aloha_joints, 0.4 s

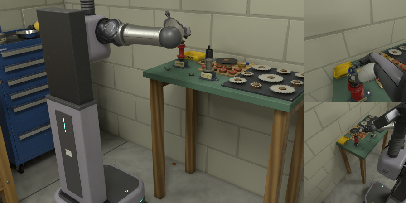R joints 145 90 36 132 -139 -42 128, 510 -209 1041, 55 65 -52, 75 -66 -2, 5, tips 14 27 104, 13 51 105, 5 38 52, -8 36 46. Torso joints 748. Base. Camera -960 -1235 1390, 70 60 -38, 64 -77 -3
[2.531, 1.564, 0.624, 2.307, -2.428, -0.739, 2.241, 0.06, 0.014, 0.027, 0.104, 0.013, 0.051, 0.105, 0.005, 0.038, 0.052, -0.008, 0.036, 0.046, 0.748, 0.000, 0.000, 0.000]

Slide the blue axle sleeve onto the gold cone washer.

[2.507, 1.563, 0.600, 2.308, -2.492, -0.718, 2.284, 0.00, 0.014, 0.039, 0.100, 0.015, 0.041, 0.101, 0.005, 0.038, 0.052, -0.008, 0.036, 0.046, 0.748, 0.000, 0.000, 0.000]
